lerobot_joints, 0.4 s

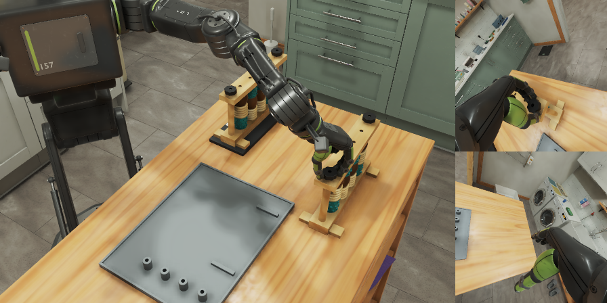R joints 91 33 -55 87 -121 100 -138, 580 -180 341, 0 0 -100, 100 0 0, 96, tips 15 -12 123, 21 106 124, 4 106 125, -13 107 122, -28 104 102. L joints 100 30 -115 32 75 -86 91, 633 491 184, 0 0 -100, 0 -100 0, 28, tips 15 -24 125, 24 -67 125, 6 -67 126, -10 -40 66, -21 -39 59. Torso joints 454. Base. Camera 1302 27 938, -71 24 -66, 34 94 -2
{"right_j1.pos": 91.2, "right_j2.pos": 32.8, "right_j3.pos": -55.2, "right_j4.pos": 87.1, "right_j5.pos": -120.7, "right_j6.pos": 100.2, "right_j7.pos": -137.8, "right_grip.pos": 100, "right_thumb_x.pos": 14.9, "right_thumb_y.pos": -12.0, "right_thumb_z.pos": 123.1, "right_index_x.pos": 21.1, "right_index_y.pos": 105.6, "right_index_z.pos": 124.2, "right_middle_x.pos": 3.9, "right_middle_y.pos": 106.3, "right_middle_z.pos": 125.3, "right_ring_x.pos": -12.5, "right_ring_y.pos": 106.7, "right_ring_z.pos": 121.6, "right_little_x.pos": -28.2, "right_little_y.pos": 104.3, "right_little_z.pos": 102.2, "left_j1.pos": 99.7, "left_j2.pos": 30.1, "left_j3.pos": -115.4, "left_j4.pos": 31.6, "left_j5.pos": 74.9, "left_j6.pos": -86.5, "left_j7.pos": 91.5, "left_grip.pos": 29, "left_thumb_x.pos": 15.4, "left_thumb_y.pos": -23.9, "left_thumb_z.pos": 124.6, "left_index_x.pos": 24.1, "left_index_y.pos": -67.2, "left_index_z.pos": 125.5, "left_middle_x.pos": 5.8, "left_middle_y.pos": -66.9, "left_middle_z.pos": 125.8, "left_ring_x.pos": -9.7, "left_ring_y.pos": -40.2, "left_ring_z.pos": 66.0, "left_little_x.pos": -21.3, "left_little_y.pos": -39.4, "left_little_z.pos": 59.3, "t1.pos": 453.5, "forward.pos": 0.0, "left.pos": 0.0, "turn_left.pos": 0.0}

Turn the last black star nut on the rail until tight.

{"right_j1.pos": 91.1, "right_j2.pos": 32.9, "right_j3.pos": -55.2, "right_j4.pos": 87.2, "right_j5.pos": -120.7, "right_j6.pos": 100.2, "right_j7.pos": -137.8, "right_grip.pos": 100, "right_thumb_x.pos": 14.9, "right_thumb_y.pos": -12.0, "right_thumb_z.pos": 123.1, "right_index_x.pos": 21.1, "right_index_y.pos": 105.6, "right_index_z.pos": 124.3, "right_middle_x.pos": 3.9, "right_middle_y.pos": 106.3, "right_middle_z.pos": 125.3, "right_ring_x.pos": -12.6, "right_ring_y.pos": 106.7, "right_ring_z.pos": 121.6, "right_little_x.pos": -28.2, "right_little_y.pos": 104.3, "right_little_z.pos": 102.2, "left_j1.pos": 104.1, "left_j2.pos": 40.8, "left_j3.pos": -116.1, "left_j4.pos": 51.1, "left_j5.pos": 71.4, "left_j6.pos": -77.4, "left_j7.pos": 84.3, "left_grip.pos": 11, "left_thumb_x.pos": 16.5, "left_thumb_y.pos": -41.1, "left_thumb_z.pos": 120.3, "left_index_x.pos": 23.1, "left_index_y.pos": -60.5, "left_index_z.pos": 123.5, "left_middle_x.pos": 5.8, "left_middle_y.pos": -59.7, "left_middle_z.pos": 122.8, "left_ring_x.pos": -9.7, "left_ring_y.pos": -40.2, "left_ring_z.pos": 63.5, "left_little_x.pos": -20.8, "left_little_y.pos": -39.4, "left_little_z.pos": 56.2, "t1.pos": 453.9, "forward.pos": 0.0, "left.pos": 0.0, "turn_left.pos": 0.0}
